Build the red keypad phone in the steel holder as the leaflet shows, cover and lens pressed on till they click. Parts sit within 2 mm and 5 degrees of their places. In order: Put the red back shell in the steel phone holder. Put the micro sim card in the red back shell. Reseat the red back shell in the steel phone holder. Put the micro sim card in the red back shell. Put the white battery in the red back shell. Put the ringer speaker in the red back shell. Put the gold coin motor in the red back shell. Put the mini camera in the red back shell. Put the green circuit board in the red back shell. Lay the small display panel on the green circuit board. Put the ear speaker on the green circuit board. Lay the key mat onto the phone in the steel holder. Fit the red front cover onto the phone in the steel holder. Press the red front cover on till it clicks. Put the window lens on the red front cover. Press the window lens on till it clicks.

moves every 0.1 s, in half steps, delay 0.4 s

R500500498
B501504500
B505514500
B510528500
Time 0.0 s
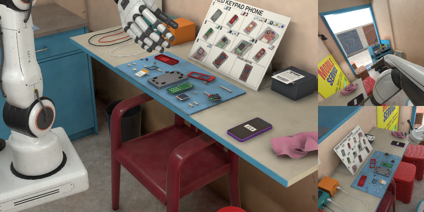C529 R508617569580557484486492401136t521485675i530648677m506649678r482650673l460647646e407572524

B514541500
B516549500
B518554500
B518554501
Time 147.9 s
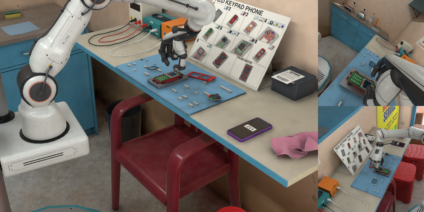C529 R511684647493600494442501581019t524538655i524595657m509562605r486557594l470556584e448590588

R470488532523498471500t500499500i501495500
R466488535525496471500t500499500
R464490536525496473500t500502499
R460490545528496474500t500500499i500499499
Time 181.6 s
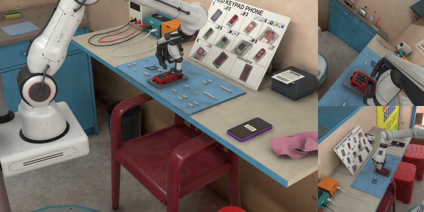C529 R508687645500600499443501582014t524541655i525592657m509562605r486557594l470555585e442586584

R498510498t500501500
R498520498
R498518498
R500510498
R500508498
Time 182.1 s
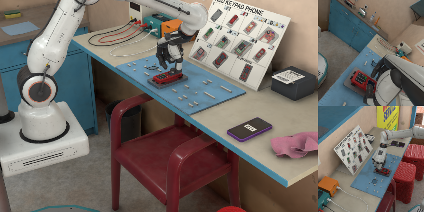C529 R508687645500600499443501582014t525541655i524592657m509562606r486557594l470555585e443586584

R500512498
R499518496i500500501
R499522496
R499528496t500501500i500500501m500500499l500500499
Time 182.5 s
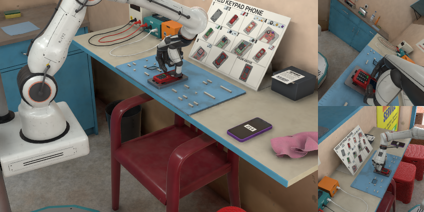C529 R508691645500600499443500582014t524541655i524591656m509562606r486557594l470555585e444586584

R499528496t500504500i500498501m500500496r500501496l500500497
R499518496i500498501m500499495r500500496l501500496
R499508496m500500495r500500496l501501496
R497512496m500500495r500500496l501501496
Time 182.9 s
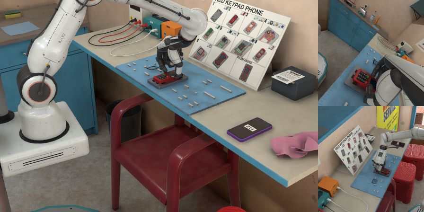C529 R508692645500600500443500582014t524541654i525591654m509562606r486557594l470555585e444587585

R497520496i500499501m500500495r500501496l501501496
R497526496m500500496r500501496l500501497
R497528496m500500496r500501496l500501497
R497530496m500501496l500501497
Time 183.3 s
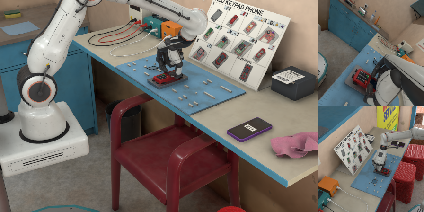C529 R508692645500600500443500582010t524544653i525589654m509561600r486557589l470556580e444587585

R497532496r499501498l500501498
Rm500502498r499502498
Rl500501499
R497522496m500501499r500502498
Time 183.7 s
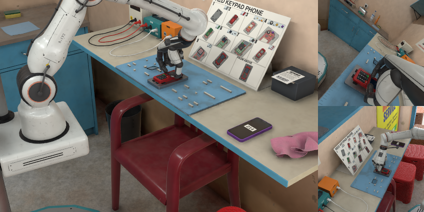C529 R508692645500600500443500582011t524543652i525589653m509562594r486558584l470558576e444587585

R497512496m500500499
R497504496500500500500
R497494496
R498486498m500500501
R498478498t501500500i500500501m500499502r500499502l501499501
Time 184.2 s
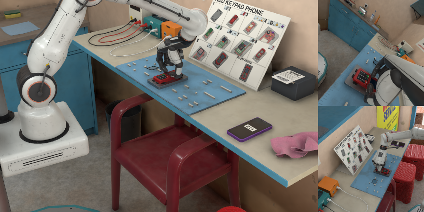C529 R508692645500600500443500582012t524543652i525589653m509564591r486560581l469559574e444587585

R500476498t500497501i499503502m500498515r500496513l501496511
R500480498500498500500m500497512r500497513l501497511
R500488500m500501509
R498496500m500501503
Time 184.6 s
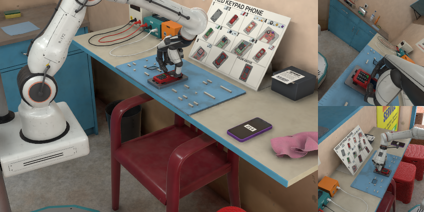C529 R508690645500600500443500582010t524545654i525589655m509563591r486561581l469559574e443586584

hold
hold
R496490503500508500500t500498500i500502500
R492482510500518498500t499494500i499506499
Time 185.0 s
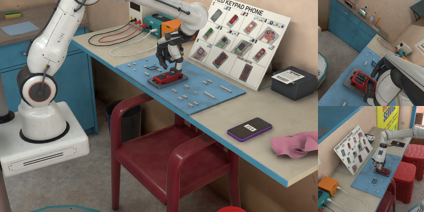C529 R508687645500600500442500582013t524542655i524592657m509561604r486557594l470556585e443586584

R487484517500526498500
R485492519498534498500t500496500
R485496519498536498500i500501500
R486498521499536496500
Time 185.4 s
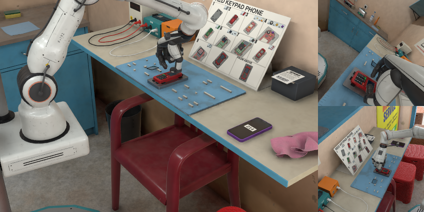C529 R508686646500600499446501584015t524541655i524593657m509562605r486557594l470556585e440584583

R486498521501536496500
R484498522501536496500
R483496520501536496500
R483496520499536494500
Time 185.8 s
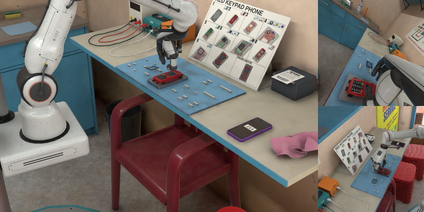C529 R505684650500600497469503595023t524535655i524598656m509562605r486557594l470556585e432580582

R486498521499536494500
R486498521501534496500
R484498522501534496500
R484498522499536494500
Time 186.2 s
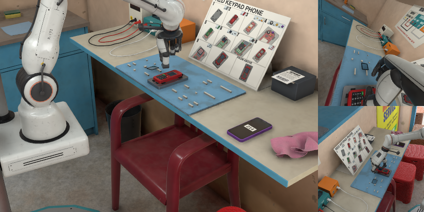C529 R502684655502600496496504600023t524535655i524598656m509562605r486557594l470556585e423576580

R484498522499536494500
R484498522501536494500
R485498519501532494500
R485498519501530496500
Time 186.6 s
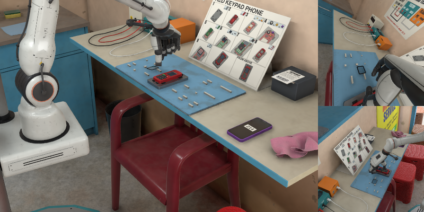C529 R499684660503600494523505597023t524535655i524598656m509562605r486557594l470556585e416574578

R487496519499528496500
R487498517499528496500
R487500517499528496500
R487500517499526496500
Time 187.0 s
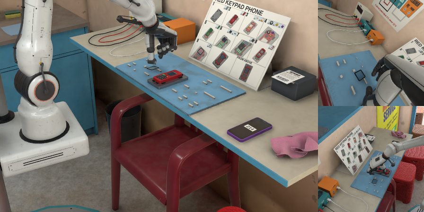C529 R496684665504600493549504587023t524535655i524598656m509562605r486557594l470556585e411573577

R487502519499528494500
R487512517499530496500
R487524517499528496500
R490532512499520496500
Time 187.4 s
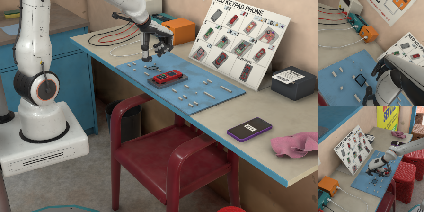C529 R494684669505600492566503575023t524535655i524598656m509562605r486557594l470556585e409573578

R495534505
R500524498
R499510496502500500500
hold
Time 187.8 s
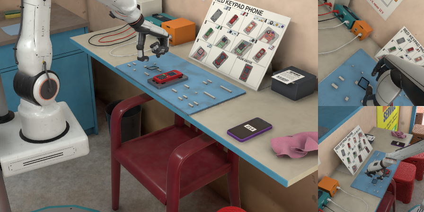C529 R491688673506599490581501559023t524535655i524598656m509562605r486557594l470556585e410574583

hold
R500500498
R502506498
R502514498
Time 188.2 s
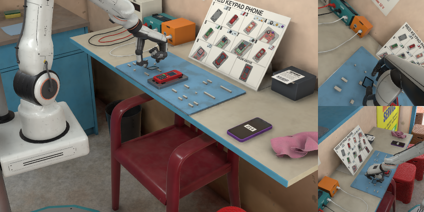C529 R491692673506599491582500557023t524535655i524598656m509562605r486557594l470556585e411574584

R501516496
R501514496
R501510496
R501508496
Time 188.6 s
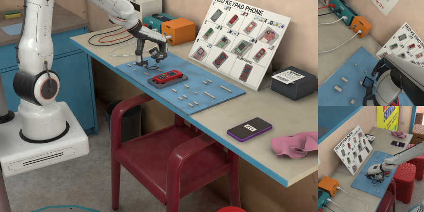C529 R491693673506599491582500557023t524535655i524598656m509562605r486557594l470556585e412575585

R499504496
hold
hold
hold
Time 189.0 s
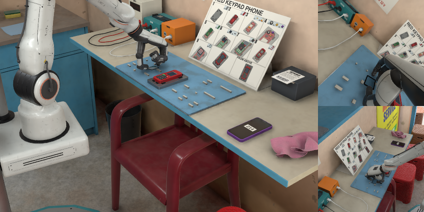C529 R492697673506599491582500557023t524535655i524598656m509562605r486557594l470556585e413575586

Rt501506500i501495500
hold
Ri500495500
Ri500495500
Rt499499499i500499499m500500499r500500499l500500499
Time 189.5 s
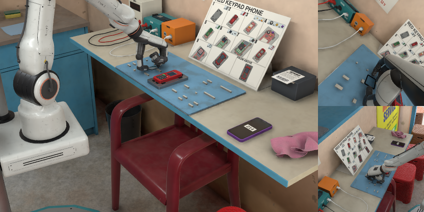C529 R491697673507599491582500557021t524537655i524597656m509562605r486557594l470556585e413575586

Rt499500499i500498499m500500496r500500496l500500496
R500496498m500499495l501500496
R500492498t500503499i500497500m500500495r500500496l501501496
R500484498m500500495r500500496l501501496
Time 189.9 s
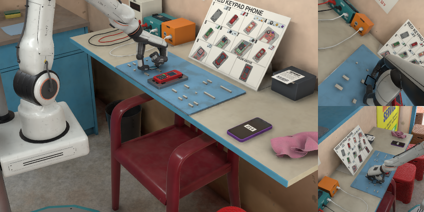C529 R491697673507599491582500557016t524540655i524592657m509562605r486557594l470556584e413575586

R500474498m500500496r500500496
R500476498t501504499m500501496r500501497l500501497
R500488498r500501497
hold
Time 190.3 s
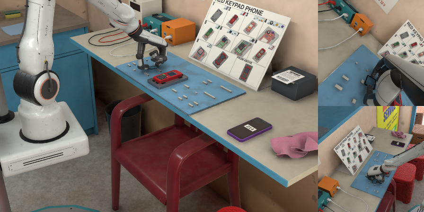C529 R491696673507599491582500557016t524539654i524592657m509562599r486557588l470557579e412575585

Rt500503499m500500499r499502498
R500498498
R500486498
R500466498
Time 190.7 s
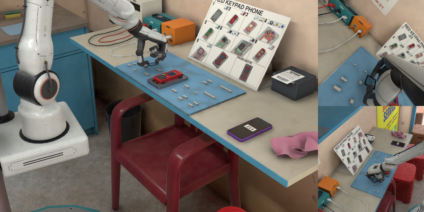C529 R491693673507599491582500557016t524540655i524592657m509563595r486558584l469558576e411575584

R502456491500510498500
R509462484502524498500
R514478479504532497500
R516490477506536497500
R516496477506536497500
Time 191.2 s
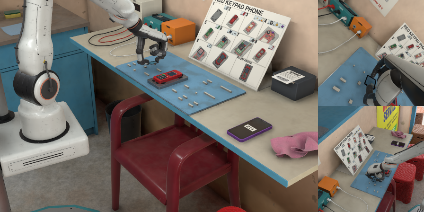C529 R492688673507599491583500556016t524540655i524592657m509562594r485559583l469558576e410574582

R515498475504536497500
R515500475502536498500
R516500477503536495500
R516500477503536495500i501496498
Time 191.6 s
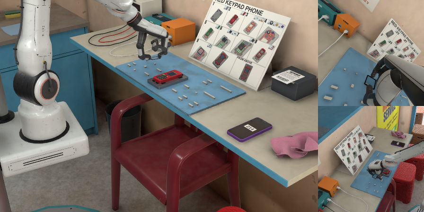C529 R495684669507600493594496534016t524540655i524592657m509562594r485559583l469558576e409574581

R516500477504536497500
R516502477504536499500
R515502475504538497500
R515498475502536498500
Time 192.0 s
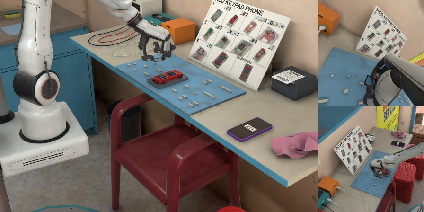C529 R498684664507600495600493507016t524540655i524592657m509562594r485559583l469558576e410574584

R513500475502536500500
R516500477504536499500
R516500477504536499500
R516500477504536499500
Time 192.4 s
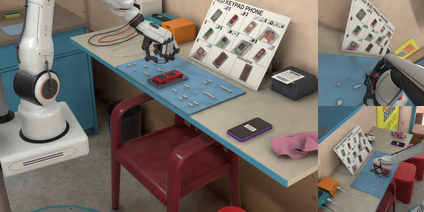C529 R502684659507600497597492479016t524539655i525592657m509562594r485559583l469558576e413575587

R516498477504536499500
R515500475504536499500
R515500475504534499500
R516504477504536499500
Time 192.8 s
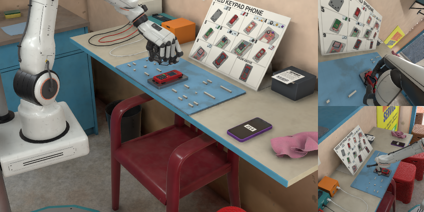C529 R505684654507600499588493453016t524539655i525592657m509562594r485559583l469558576e416577591

R516508477504536499500
R513516481502528502500
R506526489502514500500
R501526494500504500500
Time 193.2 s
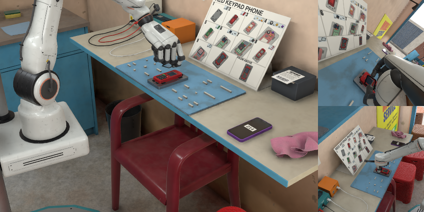C529 R509684649508600501571495430016t524539655i525592657m509562594r485559583l469558576e420579594

hold
hold
R498498498
hold
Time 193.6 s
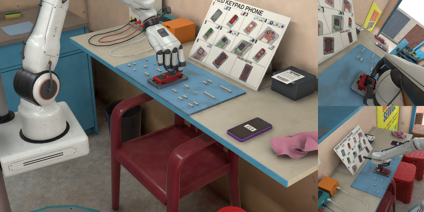C529 R511689646508600502558497419016t524539655i525592657m509562594r485559583l469558576e424582597

R500500498
R500504498502500498500
hold
R497500496
